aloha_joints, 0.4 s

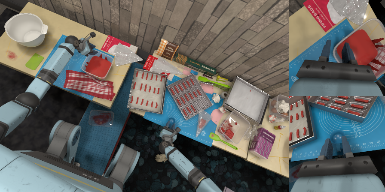R joints 30 55 -88 97 -41 -51 -59, 500 -374 37, 88 -3 -47, -4 -100 -2, 29. L joints 31 12 -11 60 44 -62 130, 751 280 98, 43 -44 -79, -72 -69 0, 34. Torso joints 7. Camera 244 -109 1164, 31 -3 -95, 36 -92 15
[0.541, 0.218, -0.193, 1.042, 0.776, -1.090, 2.261, 0.36, 0.529, 0.965, -1.545, 1.687, -0.720, -0.886, -1.033, 0.31, 0.007]

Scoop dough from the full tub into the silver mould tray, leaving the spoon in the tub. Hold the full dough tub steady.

[0.541, 0.218, -0.193, 1.042, 0.776, -1.090, 2.261, 0.31, 0.531, 0.964, -1.546, 1.688, -0.715, -0.891, -1.044, 0.24, 0.007]
